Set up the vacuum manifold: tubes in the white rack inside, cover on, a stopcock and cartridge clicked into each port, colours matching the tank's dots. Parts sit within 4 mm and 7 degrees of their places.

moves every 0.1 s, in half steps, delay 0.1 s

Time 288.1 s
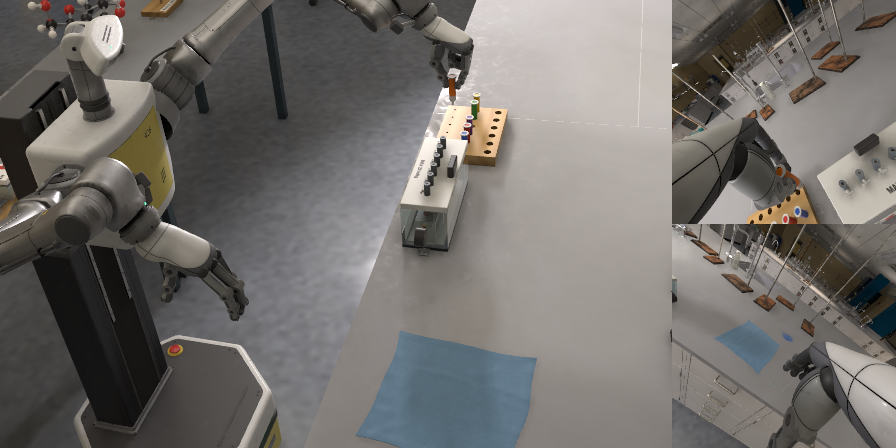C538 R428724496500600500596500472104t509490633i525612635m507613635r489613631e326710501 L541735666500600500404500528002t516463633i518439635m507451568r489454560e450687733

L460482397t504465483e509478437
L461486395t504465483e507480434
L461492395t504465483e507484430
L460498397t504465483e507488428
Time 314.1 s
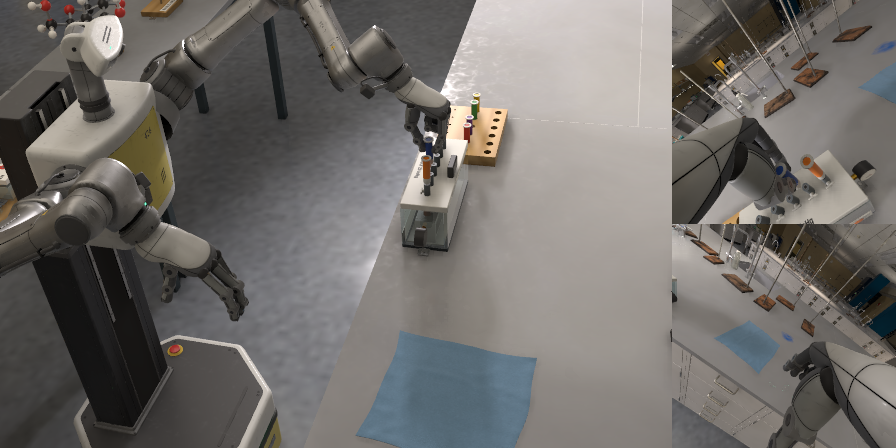C538 R428724495500600500596500472104t509490633i525612635m507613635r489613631e326710501 L526747624500600500404500528001t516462633i518438635m507452568r489454560e454685709

L495510491t504465483
L497512494t504465483
L498510500t504465483
L498510504t504465483
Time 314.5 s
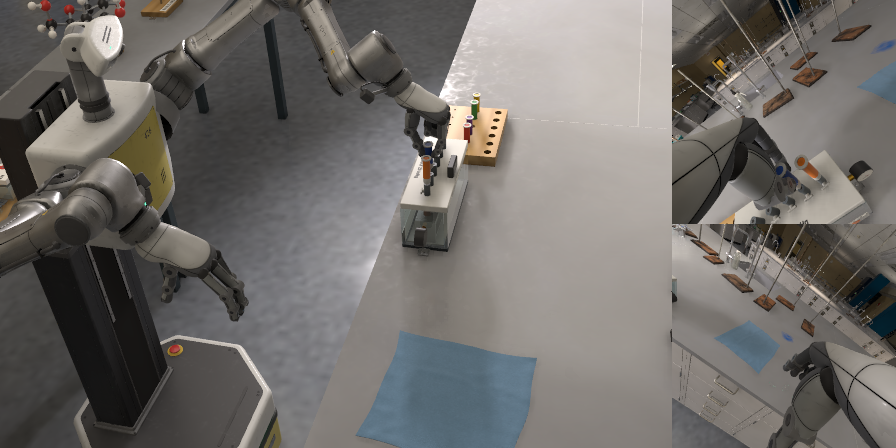C538 R429725495500600500596500472104t509490633i525612635m507613635r489613631e326710501 L526749623500600500404500528001t516462633i518438635m507452568r489454560e455686708

L498510504t504465483
L499508506t504465483
L501510510t504465483
Lt504465483
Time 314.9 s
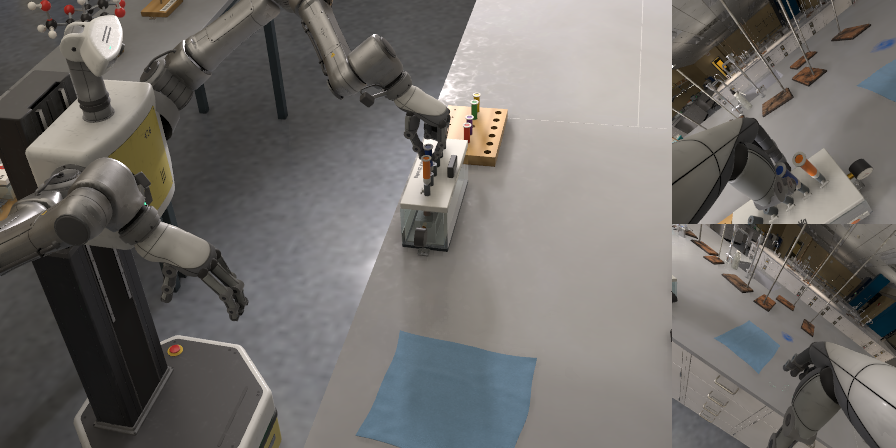C538 R428724495500600500596500472104t509490633i525612635m507613635r489613631e326710501 L526751623500600500404500528001t517462633i518438635m507452568r489454560e456686708

Lt504465483
Lt504465483
Lt504465483
Lt504465483
Lt504465483
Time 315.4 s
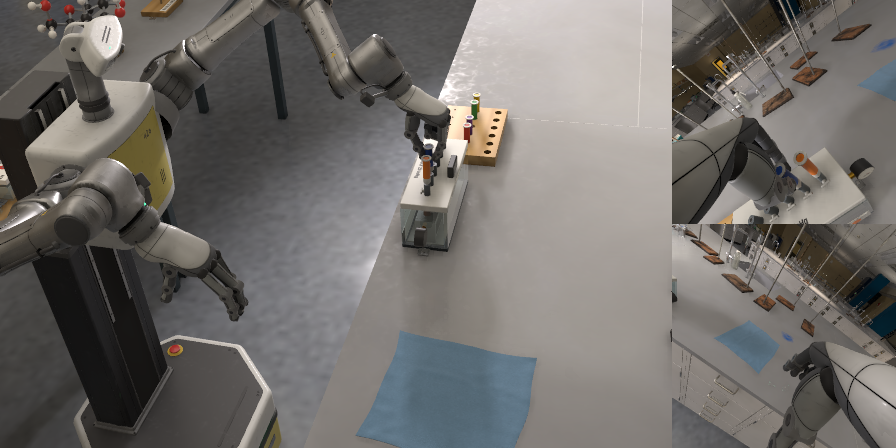C538 R428724495500600500596500472104t509490633i525612635m507613635r489613631e326710501 L526751623500600500404500528001t517462633i518438635m507452568r489454560e456687709

L500508504t504465483
L500512504t504465483
L500518504t504465483
L499522506t504465483
L499522506t504465483
L499522506t504465483
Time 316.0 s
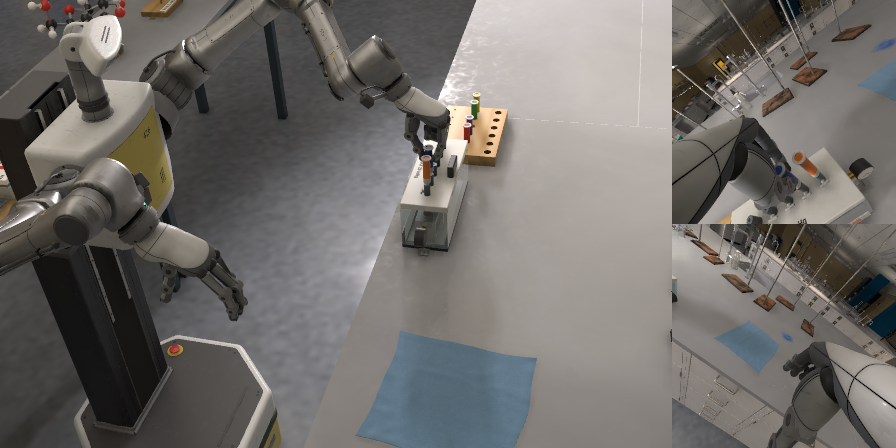C538 R428724495500600500596500472104t509490633i525612635m507613635r489613631e326710501 L526752623501600499404501528001t517462633i518438635m507452568r489454560e456687709

Lt504465483
L501516506t504465483
L501510506t504465483
Lt504465483
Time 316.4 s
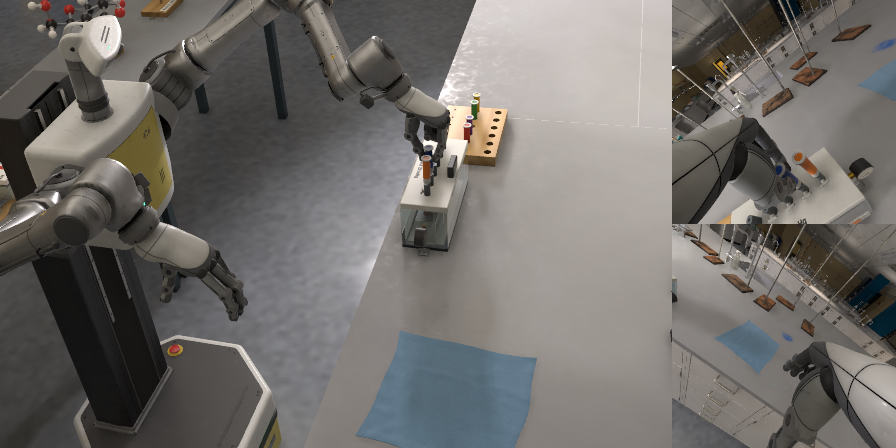C538 R428725495500600500596500472104t509490633i525612635m507613635r489613631e326710501 L526752623500600499404501528001t517462633i518438635m507452568r489454560e456687709

Lt504465483
Lt504465483
Lt504465483
Lt504465483
Lt504465483
L499510506502494500500t504465483e499498486
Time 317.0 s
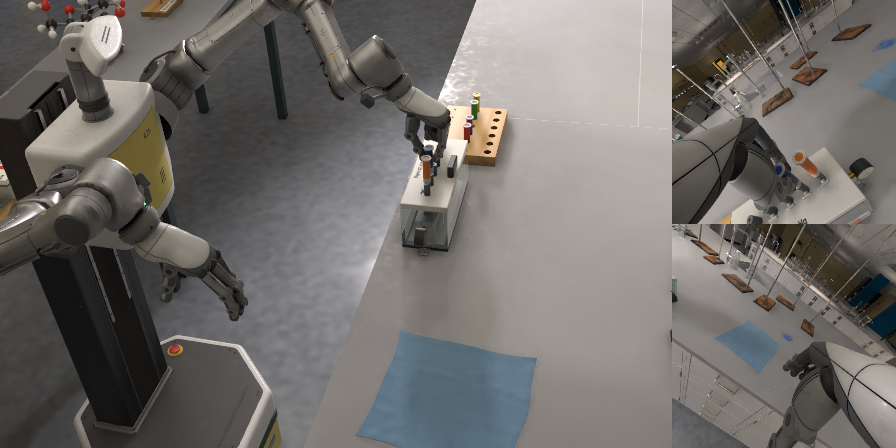C538 R428724495500600500596500472104t509490633i525612635m507613635r489613631e326710501 L526752623500600499404501528001t517462633i518438635m507452568r489454560e456687709

L499512506502460500500t504465483e494488457
L500514504500438502500t504465483e494488439
L500516502500486500500t504465483e504504482
L498520504502552500500t504465483e514524540
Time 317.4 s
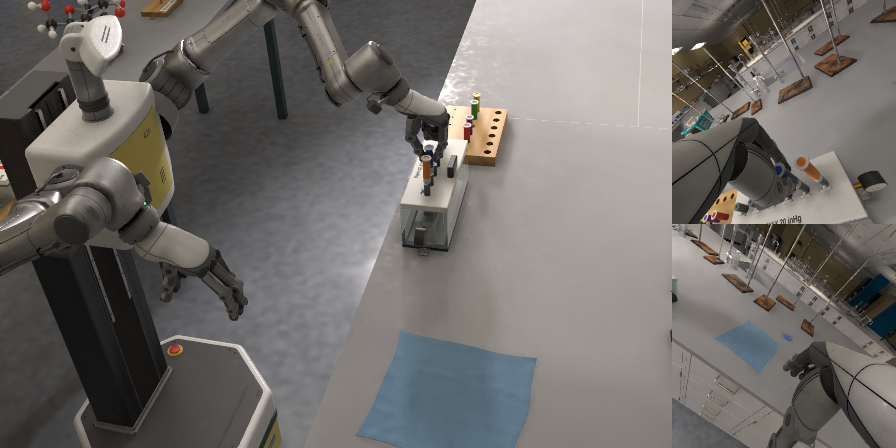C538 R428725495500600500596500472104t509490633i525612635m507613635r489613631e326710501 L526752623501600499400501507001t517462633i518438635m507452568r489454560e455685703

L499518510502586502500t504465483e519536564
L501516510500582502500t504465483e519538552
L501512506500520500500t504465483
L498512502500450500500t504465483
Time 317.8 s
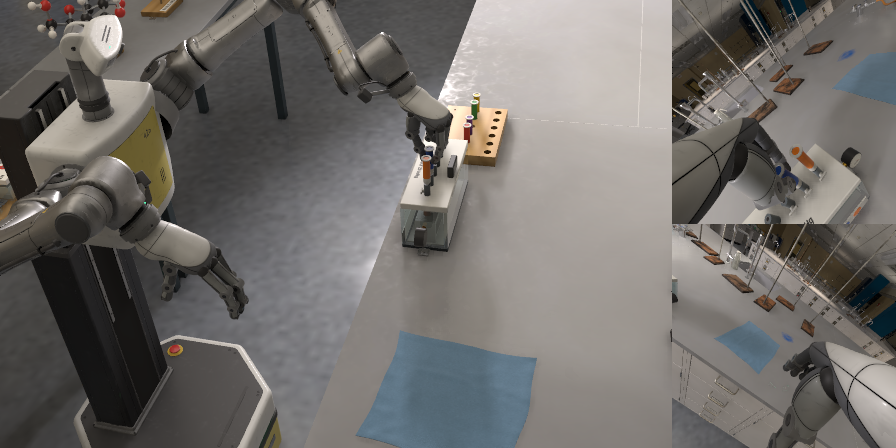C538 R429724496500600500596500472104t509490633i525612635m507613635r489613631e326710501 L526753624500600500413500548001t517462633i518438635m507452568r489454560e457689712

L498512500500420502500t504465483
L498512502500430500500t504465483e492484439
L499510506502496500500t504465483e501500490
L499506506502556500500t504465483e510520539
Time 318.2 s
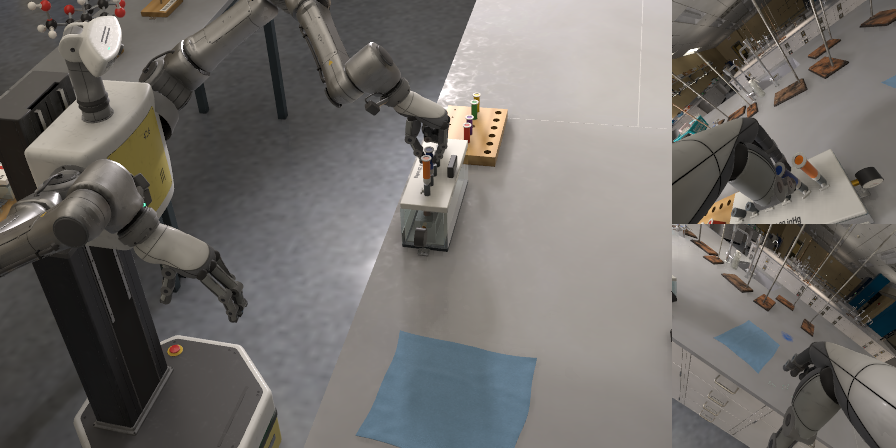C538 R428725495500600500596500472104t509490633i525612635m507613635r489613631e326710501 L526753623501600500401501515001t517462633i518438635m507452568r489454560e455685705

L501504510500544500500t504465483
L499504508500502500500t504465483
L496504502500486500500t504465483
Lt504465483
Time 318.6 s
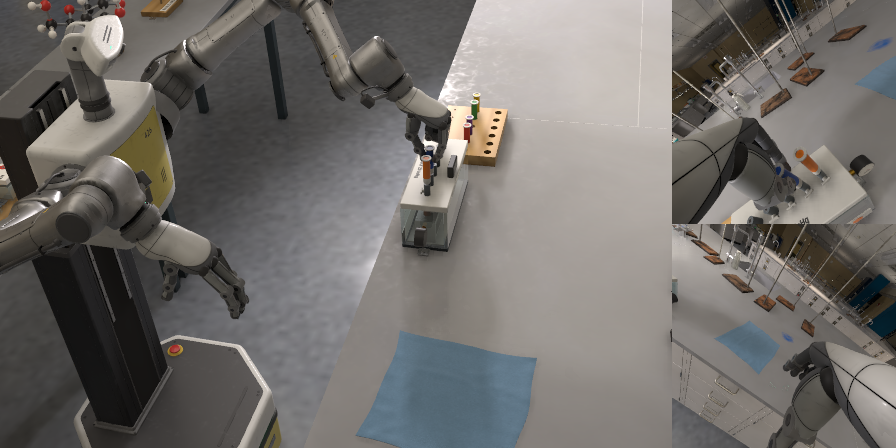C538 R428724496500600500596500472104t509490633i525612635m507613635r489613631e326710501 L526753624501600500404501529001t517462633i518438635m507452568r489454560e456687709

Lt504465483
L499504506t504465483
Lt504465483
Lt504465483
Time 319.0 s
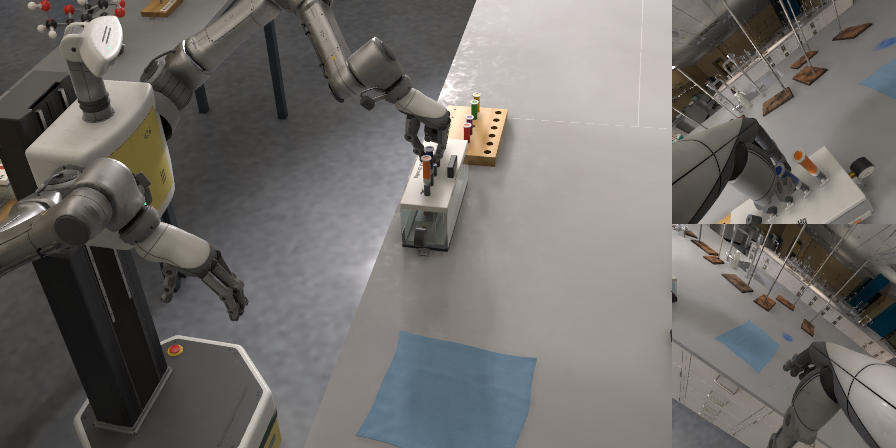C538 R428724496500600500596500472104t509490633i525612635m507613635r489613631e326710501 L526753624501600500404501528001t517462633i518438635m507452568r489454560e456687709

Lt503473489i505529486
L498502504t501490497i502510496
L498500504t500501500i500499500
L498500504500500502500
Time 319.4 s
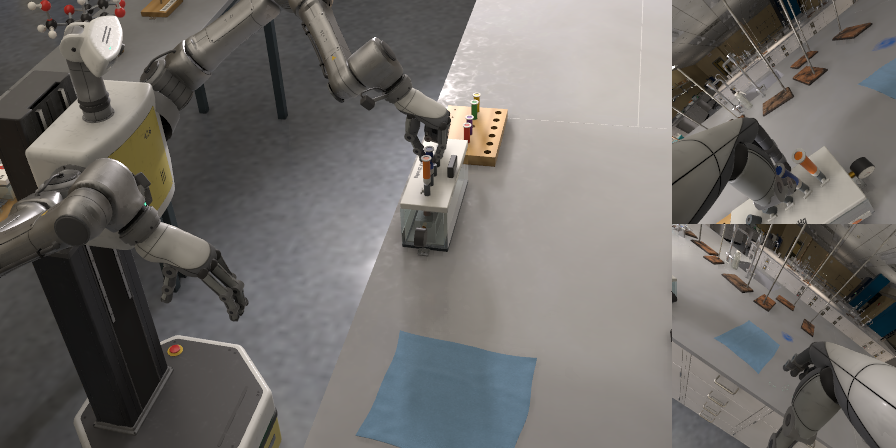C538 R428725495500600500596500472104t509490633i525612635m507613635r489613631e326710501 L526753624501600500404501528003t516463633i518437636m507452568r489454560e456687709

Lt500501500
Li500500499
Lt500502500i500498500
Lt499507500i499493500m500501503r500501503
L500494504t498510500i498489500m500500505r500501506
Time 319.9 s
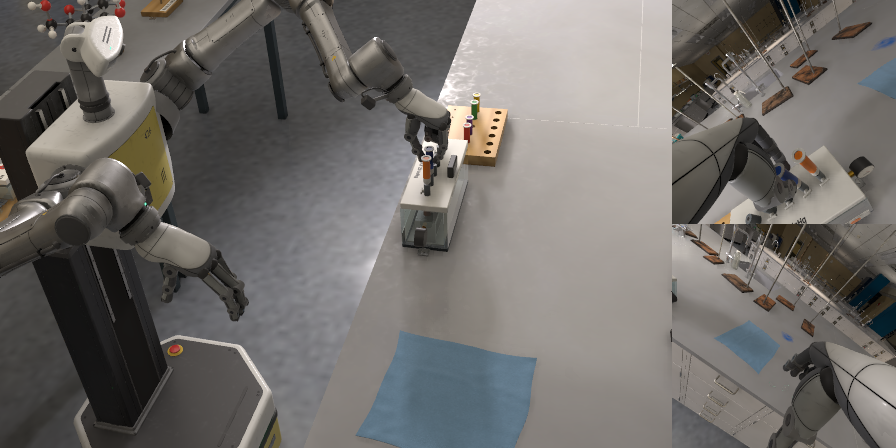C538 R428724495500600500596500472104t509490633i525612635m507613635r489613631e326710501 L526753624500600500404500528006t516465633i518434635m507452568r489454560e456687708

L500478504t499507501i499492500m500503506r500501506
L500456504t499502501i499497500m500501507r500501506
L499432510m500499505r500501505e486478495
L504418523t500499500m500499505r500502504
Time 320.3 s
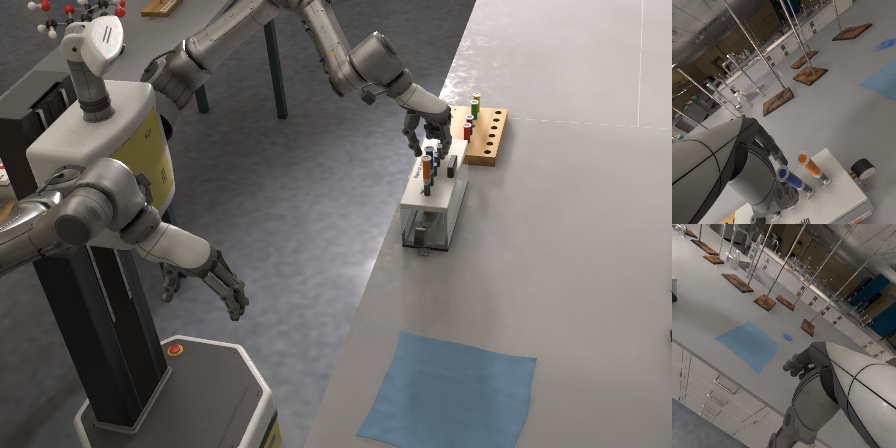C538 R429724495500600500596500472104t509490633i525612635m507613635r489613631e326710501 L526747624500600500404500528017t515473634i516426636m507454576r489455568e454684709

L513420546r500501503
L521432569
L529452589m499500501e491498545
L534468602e491504551
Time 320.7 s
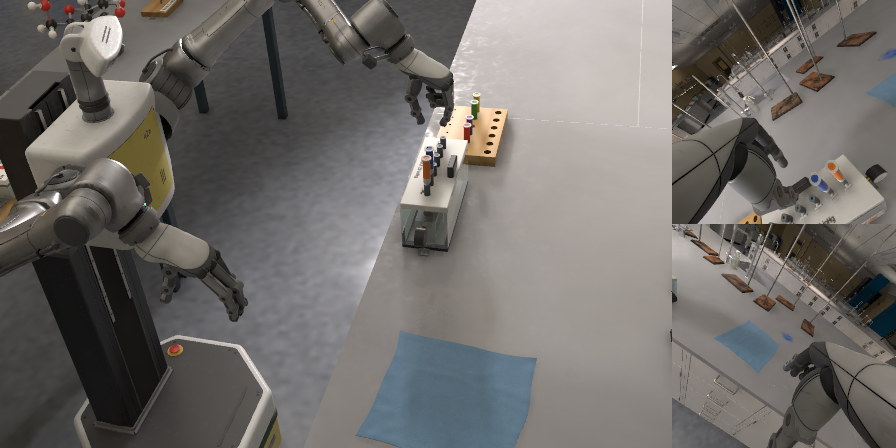C538 R428724495500600500596500472104t509490633i525612635m507613635r489613631e326710501 L529731634500600500404500528017t515472634i516426636m507453579r489457571e451681717

L533484604e494512554
L533496606m500500501e496518554
L533504606e499522552
L533512606e499524550
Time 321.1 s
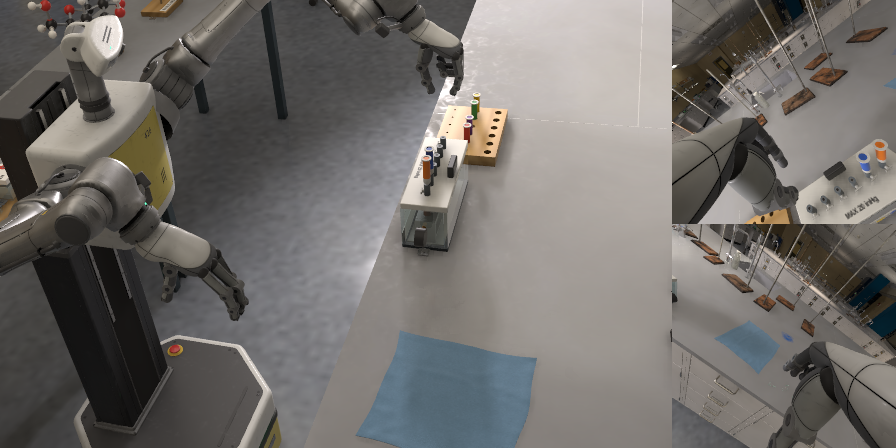C538 R428724496500600500596500472104t509490633i525612635m507613635r489613631e326710501 L537729656500600499404500528017t515472634i516426636m507453580r489457571e449684730

L533518604e499526546
L533524606e499528544
L533530604e502530540
L534532602e502532536
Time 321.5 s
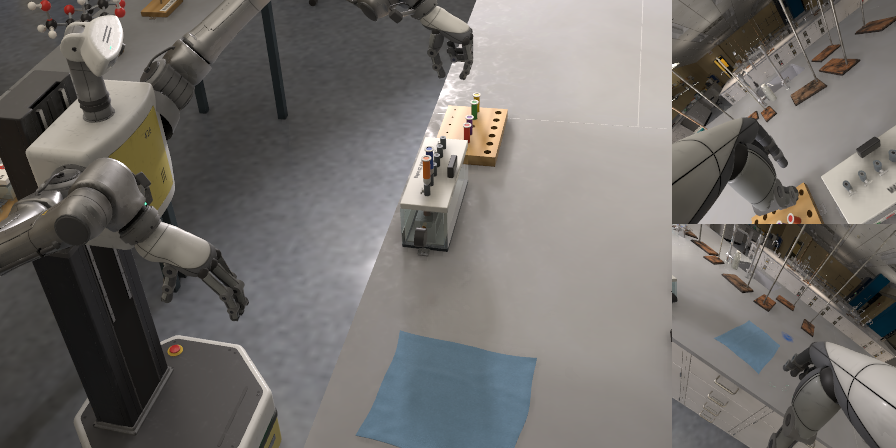C538 R428724496500600500596500472104t509490633i525612635m507613635r489613631e326710501 L545733678500600499404500528017t515472634i516426636m507453580r489457571e448690740

L532536600e503532532
L530542598e503532528
L530546596
L530550594
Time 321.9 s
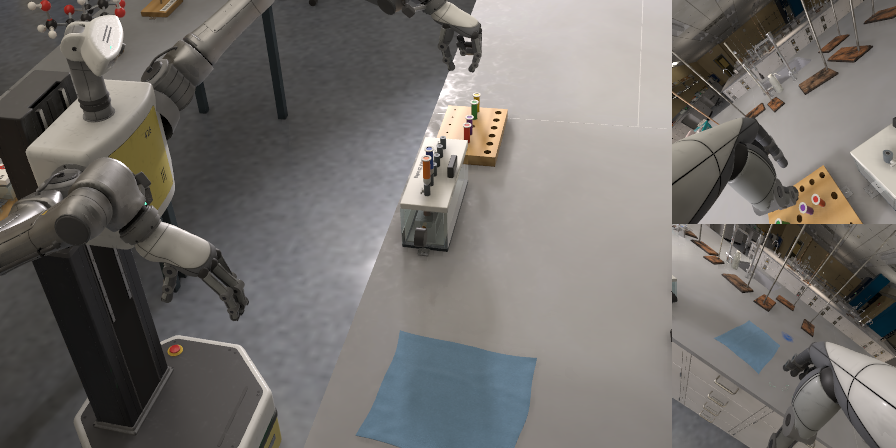C538 R429724496500600500596500472104t509490633i525612635m507613635r489613631e326710501 L552742699500600500404500528017t515472634i516426636m507453580r489457571e448697747

L529554591
L527560589
L526566583e513538509
L524574577e516538504
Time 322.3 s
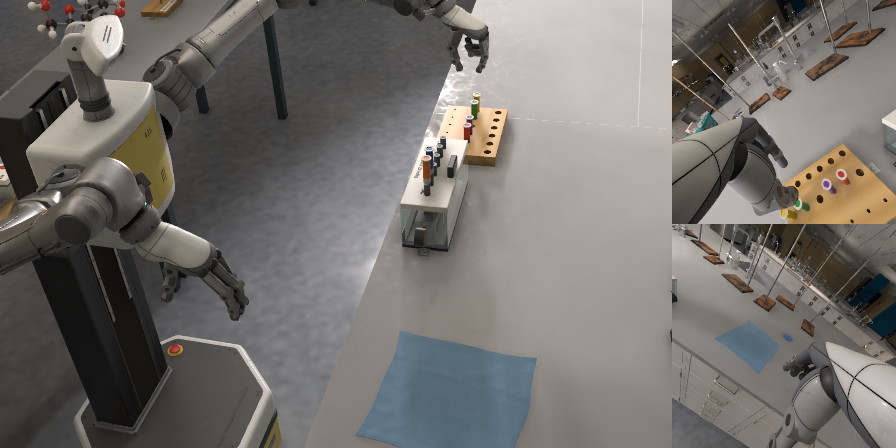C538 R429724496500600500596500472104t509490633i525612635m507613635r489613631e326710501 L558752716499600499404500528017t515472634i516426636m507453580r489457571e449703751

L521582567
L516590556
L510590539
L504582521
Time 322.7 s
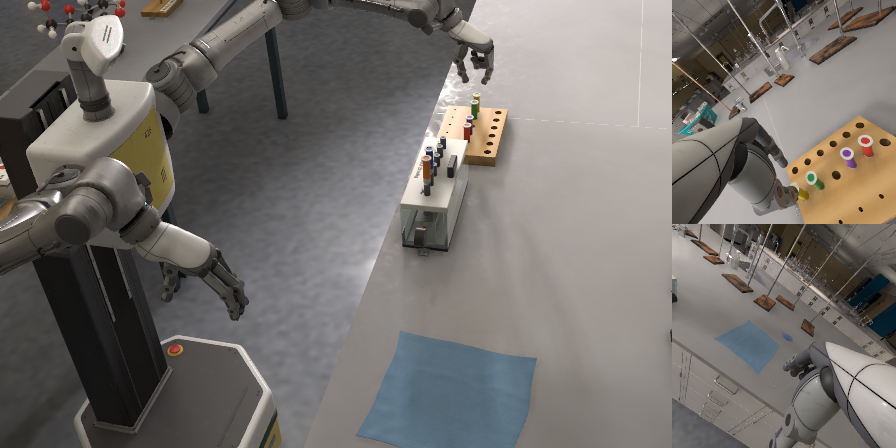C538 R429724496500600500596500472104t509490633i525612635m507613635r489613631e326710501 L563773732499600500404499528017t515472634i516426636m507453580r489457571e453714753

L501562508e509524495
L498540502
L496516500
L496504500
